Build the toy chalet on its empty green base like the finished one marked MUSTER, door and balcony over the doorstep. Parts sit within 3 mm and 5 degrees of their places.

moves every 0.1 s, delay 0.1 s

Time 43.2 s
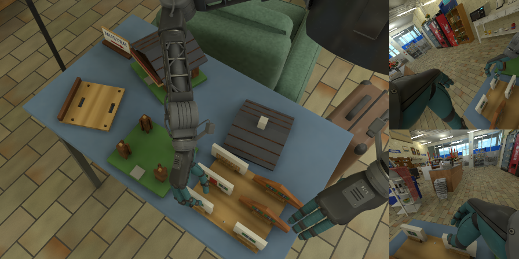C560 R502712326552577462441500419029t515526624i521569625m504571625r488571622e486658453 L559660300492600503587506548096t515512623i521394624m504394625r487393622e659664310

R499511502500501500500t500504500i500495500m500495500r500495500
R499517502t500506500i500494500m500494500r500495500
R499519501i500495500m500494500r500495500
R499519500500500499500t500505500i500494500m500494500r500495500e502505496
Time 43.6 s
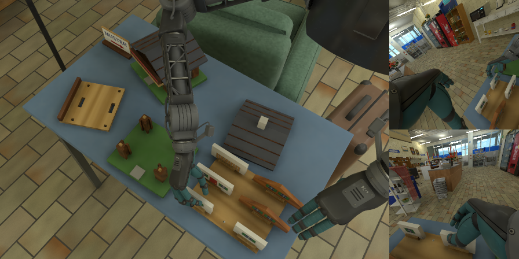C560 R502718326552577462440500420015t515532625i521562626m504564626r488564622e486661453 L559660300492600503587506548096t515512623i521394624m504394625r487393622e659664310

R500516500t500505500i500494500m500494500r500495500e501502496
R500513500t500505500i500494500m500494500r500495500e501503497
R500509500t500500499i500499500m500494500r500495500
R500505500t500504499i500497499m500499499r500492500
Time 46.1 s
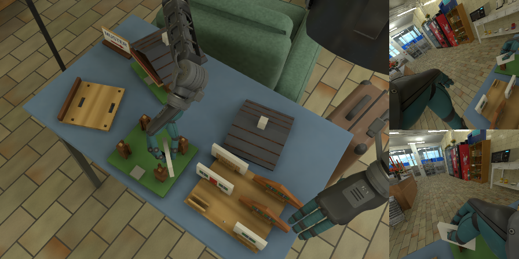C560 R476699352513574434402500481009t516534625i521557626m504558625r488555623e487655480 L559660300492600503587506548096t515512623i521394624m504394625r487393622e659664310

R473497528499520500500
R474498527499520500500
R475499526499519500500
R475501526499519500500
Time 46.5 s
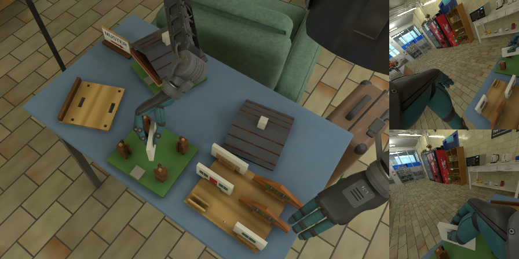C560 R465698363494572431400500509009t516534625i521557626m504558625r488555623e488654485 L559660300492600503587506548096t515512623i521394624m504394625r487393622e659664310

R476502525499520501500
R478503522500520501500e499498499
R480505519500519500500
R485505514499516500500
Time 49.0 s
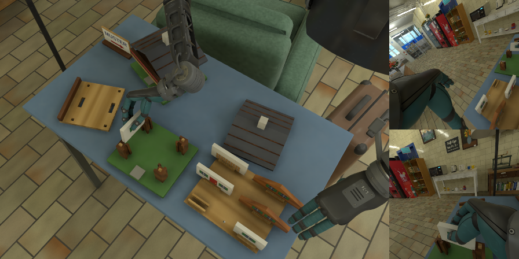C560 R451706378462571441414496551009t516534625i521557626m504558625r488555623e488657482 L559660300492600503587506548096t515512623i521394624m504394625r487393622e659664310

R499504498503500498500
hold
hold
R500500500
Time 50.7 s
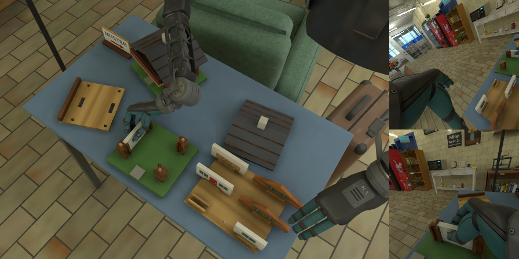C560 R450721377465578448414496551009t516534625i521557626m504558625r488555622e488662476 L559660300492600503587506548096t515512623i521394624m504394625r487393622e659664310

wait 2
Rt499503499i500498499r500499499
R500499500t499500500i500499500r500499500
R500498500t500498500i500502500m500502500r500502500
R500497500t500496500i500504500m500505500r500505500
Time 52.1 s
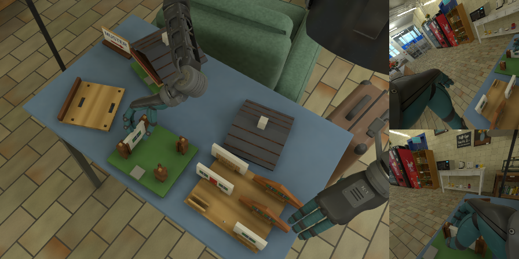C560 R458706370474579444408496539034t515522625i521572625m504571625r488572622e487658477 L559660300492600503587506548096t515512623i521394624m504394625r487393622e659664310

R538492466502481499500
R538495466502481499500e498502482
R537497467502481499500e498500481
R537498467502481499500e499503480
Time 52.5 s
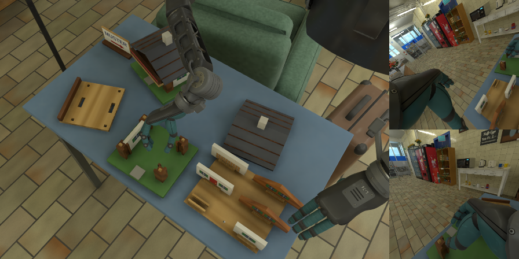C560 R476703354492581442400497509034t515522625i521571625m504571625r488572622e486659468 L559660300492600503587506548096t515512623i521394624m504394625r487393622e659663310

R537500467502481499500e500505478
R538501466502481499500e500504477
R537502466501481500500e501504476
R537502466501481500500e502504474
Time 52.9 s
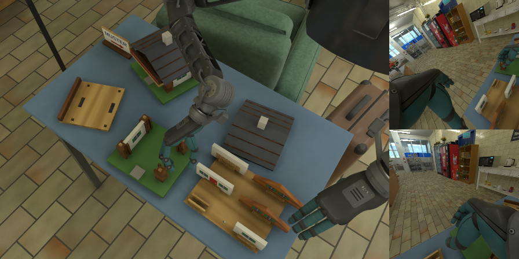C560 R492703340509583444402498482034t515522625i521571625m504571625r488572622e486661458 L559660300492600503587506548096t515512623i521394624m504394625r487393622e659664310

R538503466502481500500e503503472
R538503466502481500500
R537505466502481500500
R537506466502481500500
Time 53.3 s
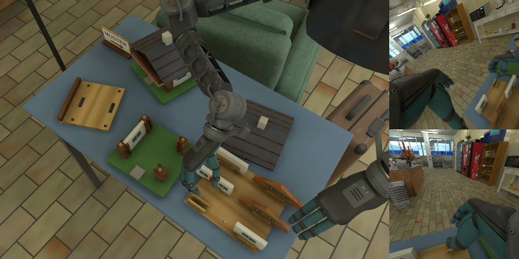C560 R507705327522584450409499459034t515522625i521571625m504571625r488572622e487662449 L559660300492600502587506548096t515512623i521394624m504394625r487393622e659663310

R538506466502481501500e509502467
R538506466501481501500e511500465
R537506467501482501500e512500467
R534507469501483501500e514501467
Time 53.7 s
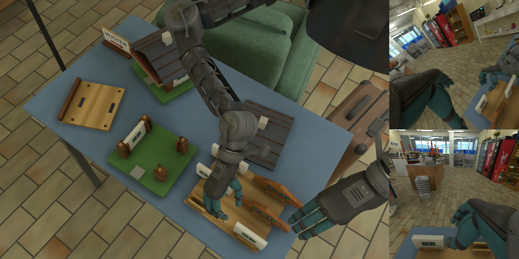C560 R524708312534586461426500433034t515522625i521571625m504571625r488572622e492663432 L559660300492600502587506548096t515512623i521394624m504394625r487393622e659663310

R530507473501485501500e513500472
R524507478501488500500
R516506485501492500500
R510506491500495500500
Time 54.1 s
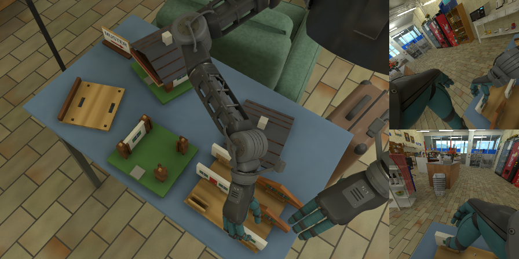C560 R535711302540586470439501421034t515522625i521571625m504571625r488572622e497663422 L559660300492600503587506548096t515512623i521394624m504394625r487393622e659664310

R504503496
hold
R500500500
hold
R500501500t500506500i500496501m500495500r500495500
R500506500
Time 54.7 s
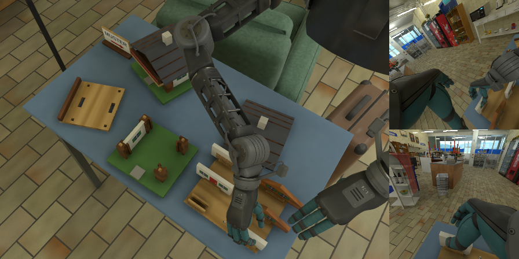C560 R536712301541586470440500420034t515522625i521571625m504571625r488572622e498664421 L559660300492600503587506548096t515512623i521394624m504394625r487393622e659664310

R500513500t500506500i500496500m500495500r500495500
R501519500501500500500t500505500i500493500m500495500r500495500
R500521500t500505500i500493500m500495500r500495500
R500519500t499505500m500495500r500495500
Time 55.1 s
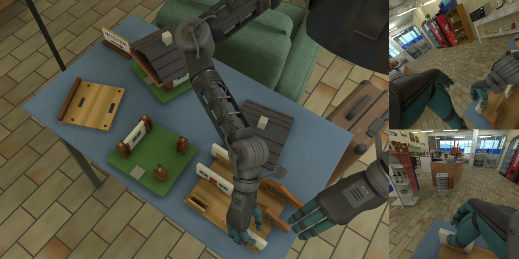C560 R536716301541586471440501420022t516528625i521566626m504565625r488566622e499666420 L559660300492600503587506548096t515512623i521394624m504394625r487393622e659664310

R500516500t499505500i500493500m500495500r500495500
R500512500t500505500i500493500m500495500r500495500
R500508500t500505500i500493500m500495500r500495500e501501499
R500505500t500501500i499498499m500494500r500495500
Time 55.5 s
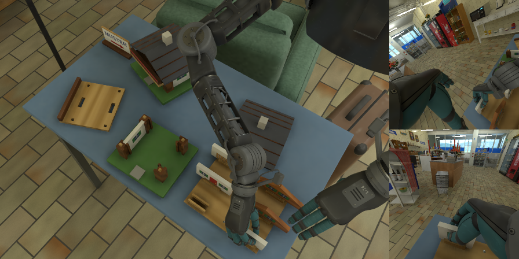C560 R536723301541587471440501420010t515534625i522558627m504559626r488559622e500670420 L559660300492600503587506548096t515512623i521394624m504394625r487393622e659664310

Rt500506498i499495498m500499499r500493500
Rr500499500
Rr500498499
Rr500497499
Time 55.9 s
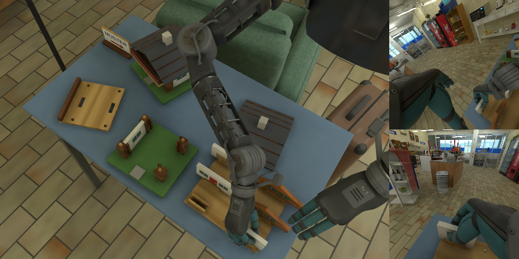C560 R536724301541587471440501420009t515533625i521556626m504558625r487557622e500669420 L559660300492600503587506548096t515512623i521394624m504394625r487393622e659664310

Rr500498499
R500499501
R500494501
R500486501500501500500
R498475503499505500500
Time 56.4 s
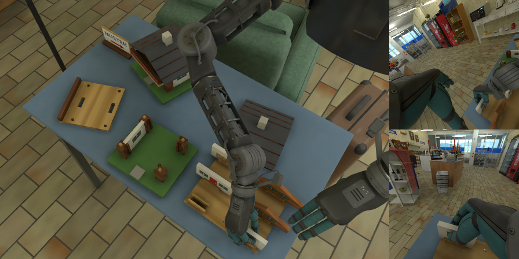C560 R536723301541587471440501420009t515533625i521556626m504558625r487557622e500668420 L559660300492600503587506548096t515512623i521394624m504394625r487393622e659664310

R494469506499510500500
R487469513500515500500e490488510
R481473520500518499500
R476478525499519499500
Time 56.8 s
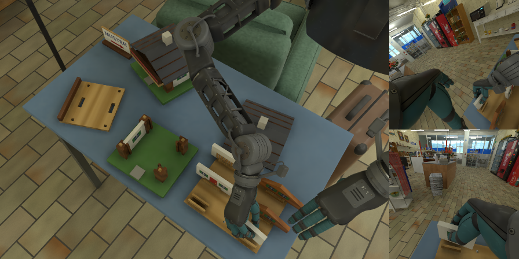C560 R533711305535586464428500430009t515533625i521556626m504558625r487556622e496665425 L559660300492600503587506548096t515512623i521394624m504394625r487393622e659664310

R474483528499520499500
R473487529499520499500
R472488530499520499500e490495521
R470491531500520500500e491494520
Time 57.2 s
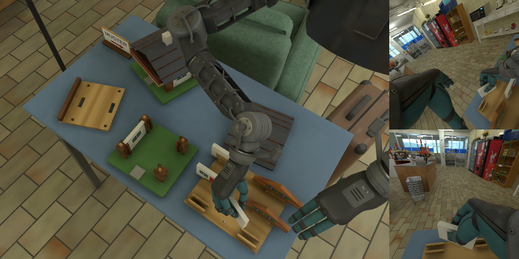C560 R521704316525585453411500454009t515533625i521556626m504558625r487556622e491664434 L559660300492600503587506548096t515512623i521394624m504394625r487393622e659664310

R469492531500519500500e492496521
R470495531500519500500e493498521
R470496531499520500500e494498520
R470497531499520500500e495498519
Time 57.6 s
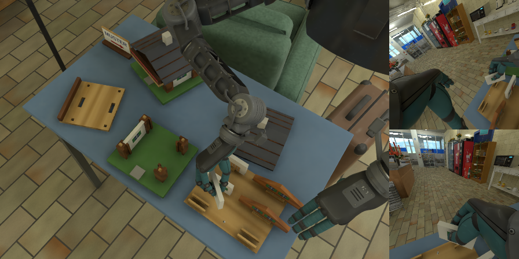C560 R508701330511585448402500480009t515533625i521556626m504558625r487556622e488662443 L559660300492600503587506548096t515512623i521394624m504394625r487393622e659664310

R470498531499520500500e495498520
R470499530499520500500
R470499530499520500500
R471500529500520500500
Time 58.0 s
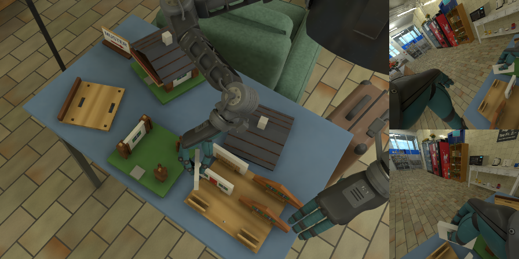C560 R495700342495583445400500509009t515533625i521556626m504558625r487556622e487662451 L559660300492600503587506548096t515512623i521394624m504394625r487393622e659664310

R473501528500520500500
R475502525499519500500e499498508
R479504522499518500500
R483504516500516501500
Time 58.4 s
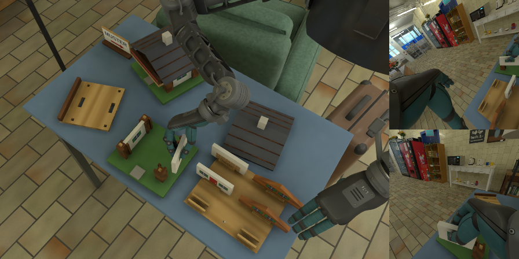C560 R484700354480583447407501536009t515533625i521556626m504558625r487556622e487662455 L559660300492600503587506548096t515512623i521394624m504394625r487393622e659663310

R489504511500513501500
R495503505500510500500
R498502503500507500500
hold
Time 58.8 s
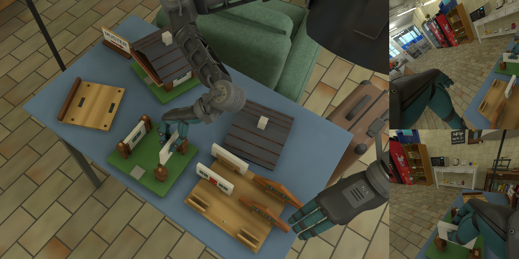C560 R480701358471582451414500551009t515533625i521556626m504558625r487556622e487663454 L559660300492600503587506548096t515512623i521394624m504394625r487393622e659664310

hold
Rt499507498i500497499r501498499
hold
hold
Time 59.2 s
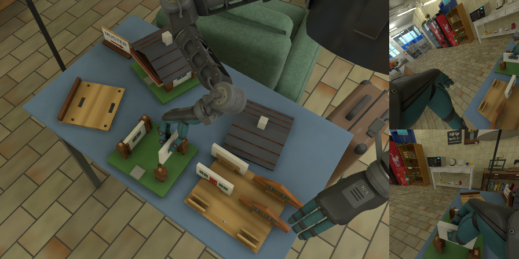C560 R480702359470582452415500553009t515533625i521556626m504558625r487556622e487664453 L559660300492600503587506548096t515512623i521394624m504394625r487393622e659663310

R500502499499500501500
R500504499498501501500
R501506500
R500505500
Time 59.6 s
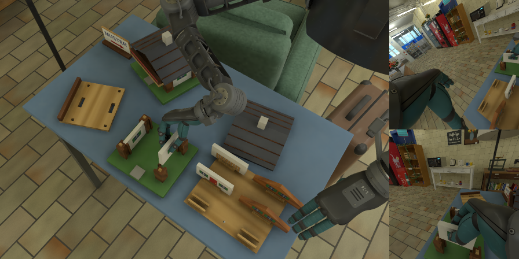C560 R480703358469581451416500554009t515534625i521557626m504558625r488556622e487664453 L559660300492600503587506548096t515512623i521394624m504394625r487393622e659664310

R500505500
R500505500
R500505501
R500504501
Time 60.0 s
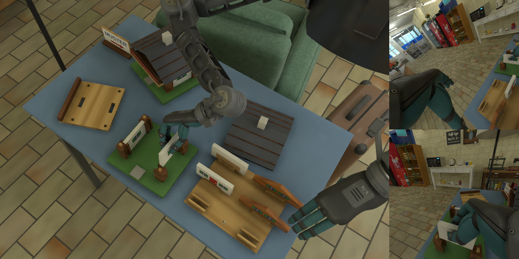C560 R480705358469581451416500554009t515534625i521557626m504558625r488556622e488665453 L559660300492600503587506548096t515512623i521394624m504394625r487393622e659664310

R501502501
R501502501
R501502500501500500500
R499503500502500499500
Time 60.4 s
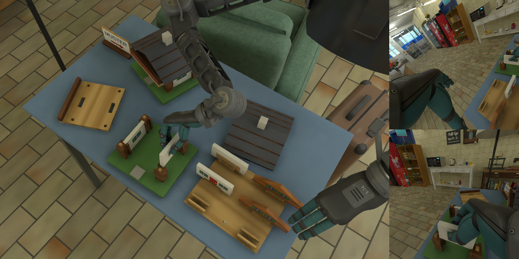C560 R480706359469581451416500554009t515534625i521557626m504558625r488556622e488666453 L559660300492600503587506548096t515512623i521394624m504394625r487393622e659664310

R499504499503500498500
R499504499503500498500
hold
hold
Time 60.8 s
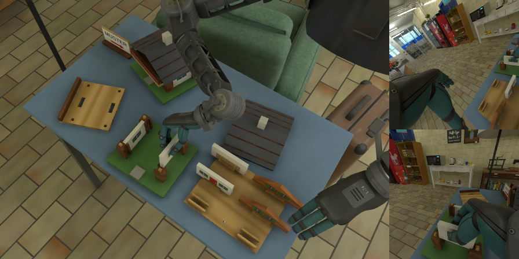C560 R480708358470584454416500554009t515534625i521557626m504558625r488556622e488666452 L559660300492600503587506548096t515512623i521394624m504394625r487393622e659664310

R500500500
hold
R500501500
R500505499502500499500
R499510498504500498500e501500493
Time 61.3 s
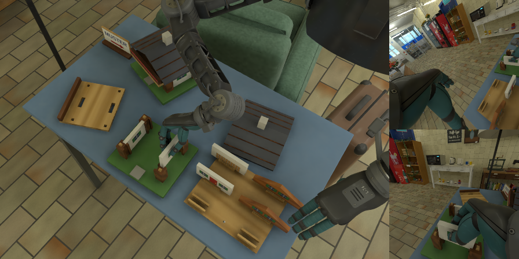C560 R480708358471584454416500554009t515534625i521557626m504558625r488556622e488666452 L559660300492600503587506548096t515512623i521394624m504394625r487393622e659664310

R499515497504500498500e501501493
R500518498503500499500
R500519500
R500518500
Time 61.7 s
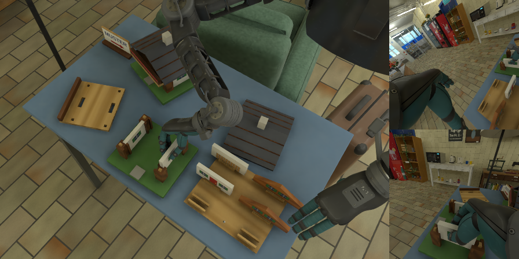C560 R479715358472587459416499554009t515534625i521557626m504558625r488556622e489668449 L559660300492600503587506548096t515512623i521394624m504394625r487393622e659664310

R500516500
R500512500
R500508500
R500505500
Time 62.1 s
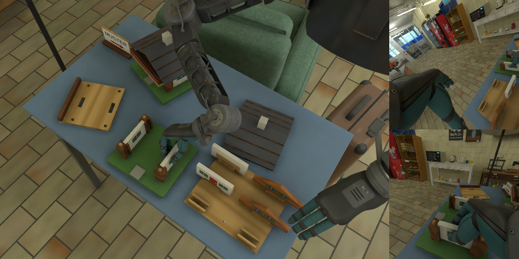C560 R479721358472587459416499554009t514534625i521557626m504558625r488556622e490670449 L559660300492600503587506548096t515512623i521394624m504394625r487393622e659664310

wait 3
Rt500503499i500498499r500499500
R500499500t500501500i500499500r500499500
R500498500t500498500i500502500m500502500r500502500
R500497500t500496500i500504500m500505500r500505500
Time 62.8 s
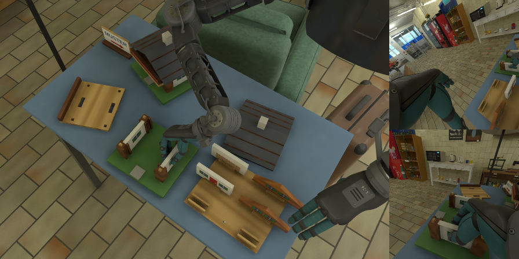C560 R479721358472587459416499554010t515533625i521557626m504558625r488557622e490670449 L559660300492600503587506548096t515512623i521394624m504394625r487393622e659664310

R500491500t500490499i500513499m500511500r500513499
R500485500500499500500t500489499i500514499m500512500r500511499
R501476500500496500500t500493499i500510499r500510500e495487505
R504471501500491500500t500497500i500504500
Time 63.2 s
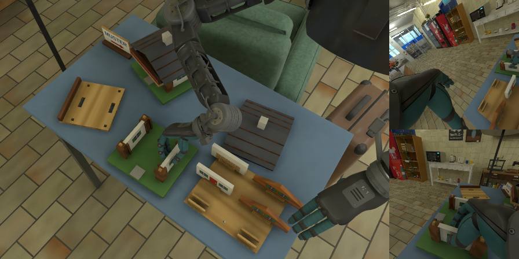C560 R479718358473587459416499554027t514525624i521568625m504567625r488567621e489669450 L559660300492600503587506548096t515512623i521394624m504394625r487393622e659664310

R509472501500486500500
R514478501500482500500r500501500
R518484501500480500500
R520488502500480500500
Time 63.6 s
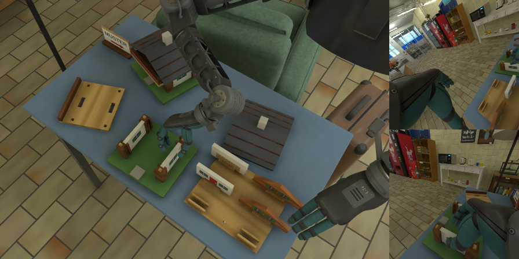C560 R483707358481587454407499537035t514522624i521572625m504571625r488571622e487663455 L559660300492600503587506548096t515512623i521394624m504394625r487393622e659664310

R522492502500480499500
R523495501500480499500
R524498501500480500500
R524500501500480500500e499492516
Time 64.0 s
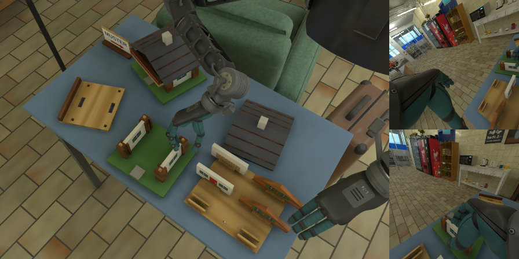C560 R493703358495587451400499509035t514522624i521572625m504571625r488572622e486661463 L559660300492600503587506548096t515512623i521394624m504394625r487393622e659664310

R524502501500480499500
R524502501500480499500
R524504501500480499500
R524505501500480500500
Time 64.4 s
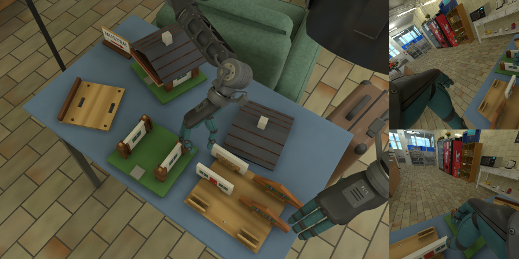C560 R503704358509587451402500481035t514522624i521572625m504571625r488572622e486658469 L559660300492600503587506548096t515512623i521394624m504394625r487393622e659664310

R524506501500479500500
R523506501500480500500
R523507500499480499500
R522507500500480499500
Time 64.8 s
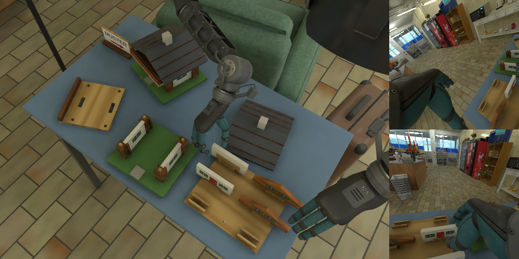C560 R515706359524587457413500450035t514522624i521572625m504571625r488572622e487658475 L559660300492600503587506548096t515512623i521394624m504394625r487393622e659664310

R520508500500480499500
R517508500500481500500
R513508500500484500500
R509506499500487500500
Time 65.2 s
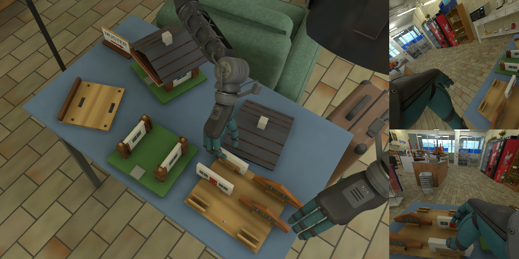C560 R524710359536587466431500428035t514522624i521572625m504571625r488572622e487657477 L559660300492600503587506548096t515512623i521394624m504394625r487393622e659664310

R505505499500491500500
R502503500500494500500
hold
R500500500500499499500
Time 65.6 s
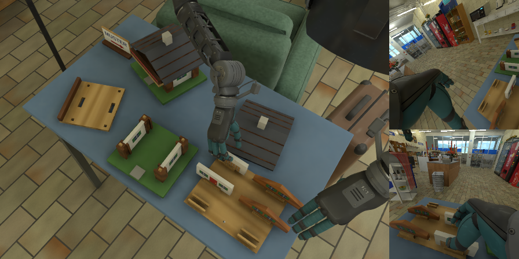C560 R526711359540587470439500420035t514522624i521572625m504571625r488572622e487657477 L559660300492600503587506548096t515512623i521394624m504394625r487393622e659664310

hold
hold
R499507500t501505500i500495500m500496500r500495500e500500498
R500514500e500502497
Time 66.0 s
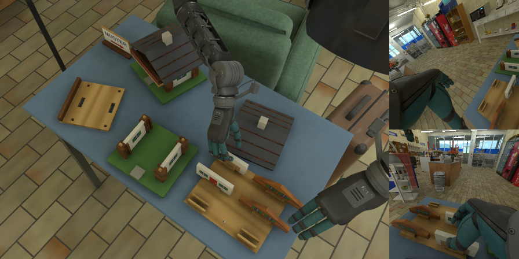C560 R526711359541586470440501420035t514522624i521572625m504571625r488572622e487657477 L559660300492600503587506548096t515512623i521394624m504394625r487393622e659664310

R500519500i500495500m500496500r500495500e500504498
R501520500t500504500i500495500m500496500r500495500
R500519500t500504500i500495500m500496500r500495500
R500517500t500504500i500495500m500496500r500495500
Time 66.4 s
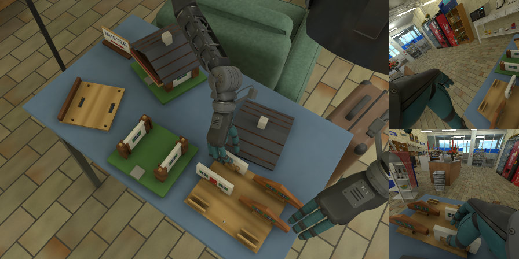C560 R526718359541586470440501420024t515527624i521566625m504567625r488566622e487659476 L559660300492600503587506548096t515512623i521394624m504394625r487393622e659663310

R500512500t500504500i500495500m500495500r500495500
R500509500t500504500i500495500m500495500r500495500
Rt500504500i500494500m500495500r500495500
Rt500504500i500494500m500495500r500494500
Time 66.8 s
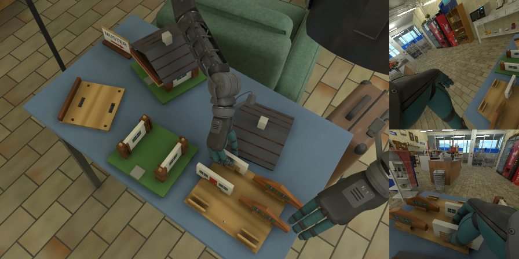C560 R526724359541587470440501420012t515532624i521559626m504560625r488559622e488661475 L559660300492600503587506548096t515512623i521394624m504394625r487393622e659664310

Rt500499500i500494500m500495500r500499500
Ri500499499m500495500
Rt500504499i500497499m500500499r500498499
Rt500509498i499497498r500498499
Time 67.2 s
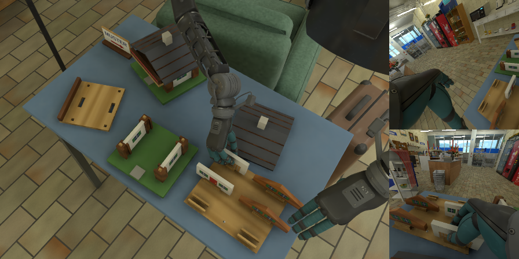C560 R526724359540587470440501420010t515530625i521555626m504556626r487557622e488661475 L559660300492600503587506548096t515512623i521394624m504394625r487393622e659664310

R500499500
R500493500m500499500
R499484500t501506498i500496499
R496473502t501506499
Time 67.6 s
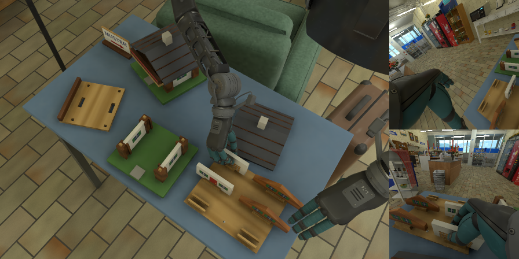C560 R526722359541586470440501420009t515533625i521556626m504557625r487557622e487660475 L559660300492600503587506548096t515512623i521394624m504394625r487393622e659664310

R490465504500499500500
R478461509499498499500
R464463513
R455470517499498499500
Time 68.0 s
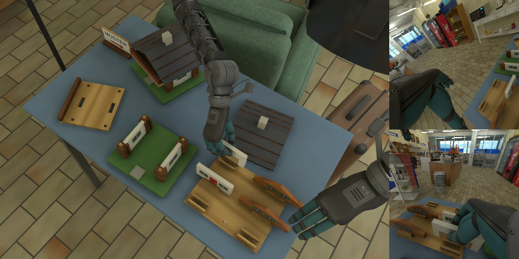C560 R521710360541586470441500419009t515533625i521556626m504557625r487556622e487655480 L559660300492600503587506548096t515512623i521394624m504394625r487393622e659664310

R450476518499498498500
R447484519499498498500
R446488520499498498500
R447494520499498499500
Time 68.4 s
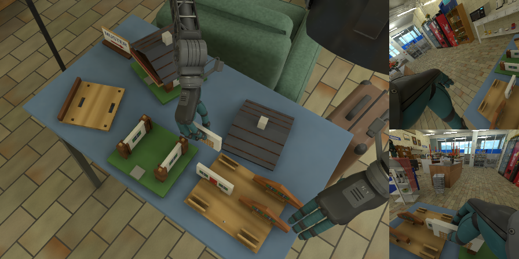C560 R499699369544585470444500417009t515533625i521556626m504557625r487556622e492646495 L559660300492600503587506548096t515512623i521394624m504394625r487393622e659664310

R449498519499498499500
R456503516499498499500
R465506513499498499500
R477509509
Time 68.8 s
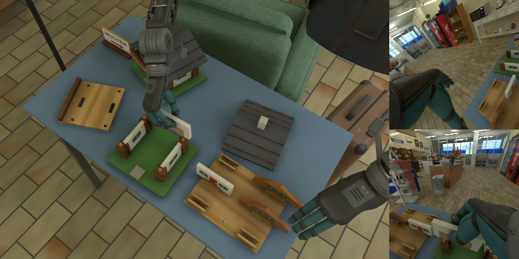C560 R481698376546583470446500416009t515533625i521556626m504557625r487556622e493645498 L559660300492600503587506548096t515512623i521394624m504394625r487393622e659664310

R487509505
R495506502500500499500
hold
R501500500500500500500
